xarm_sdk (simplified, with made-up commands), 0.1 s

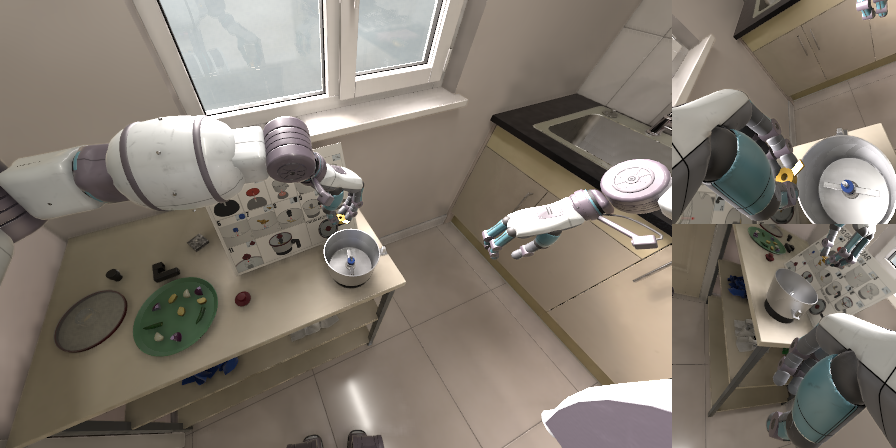R 443 -459 985, 1 0 -100, 27 96 0, 33, tips 22 31 153, 34 84 154, 9 85 154. L 546 -49 1041, -2 5 -100, -59 81 5, 14, tips 21 -39 153, 34 -74 154, 9 -74 154. Base. Camera 132 -6 1521, 63 -5 -78, -7 -100 0
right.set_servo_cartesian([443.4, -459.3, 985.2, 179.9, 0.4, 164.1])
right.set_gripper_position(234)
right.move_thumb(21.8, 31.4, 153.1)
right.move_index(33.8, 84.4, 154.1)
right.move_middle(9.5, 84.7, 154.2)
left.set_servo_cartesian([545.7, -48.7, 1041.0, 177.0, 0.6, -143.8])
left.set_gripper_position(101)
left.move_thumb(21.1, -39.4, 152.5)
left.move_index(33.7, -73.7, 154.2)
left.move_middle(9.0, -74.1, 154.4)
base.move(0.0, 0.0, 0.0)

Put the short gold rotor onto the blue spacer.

right.set_servo_cartesian([443.4, -459.0, 985.5, 179.9, 0.4, 164.1])
right.set_gripper_position(235)
right.move_thumb(22.0, 31.2, 153.1)
right.move_index(33.7, 84.5, 154.0)
right.move_middle(9.4, 85.0, 154.2)
left.set_servo_cartesian([518.3, -69.6, 996.8, 179.3, 0.2, -142.3])
left.set_gripper_position(0)
left.move_thumb(22.2, -54.2, 147.7)
left.move_index(32.5, -67.0, 152.1)
left.move_middle(8.6, -67.0, 151.3)
base.move(-0.1, 0.0, 0.0)
